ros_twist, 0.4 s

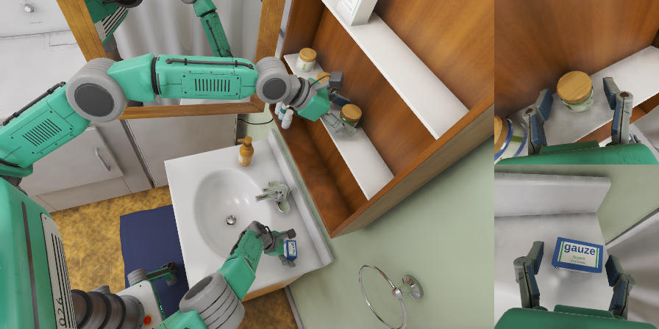R 712 -123 58, 63 -33 -71, -46 -89 0, 92. L 823 21 591, 80 -44 -41, -48 -88 0, 78. Base. Camera 378 -240 1058, 30 44 -85, 89 -45 8

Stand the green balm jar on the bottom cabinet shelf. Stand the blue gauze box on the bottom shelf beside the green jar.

right_twist: {linear: {x: 0.002, y: 0.003, z: 0.000}, angular: {x: 0.00, y: 0.00, z: 0.00}}
right_gripper: {position: 0.092}
left_twist: {linear: {x: 0.001, y: 0.004, z: -0.002}, angular: {x: 0.00, y: 0.00, z: 0.00}}
left_gripper: {position: 0.078}
cmd_vel: {linear: {x: 0.000, y: 0.000}, angular: {z: 0.000}}
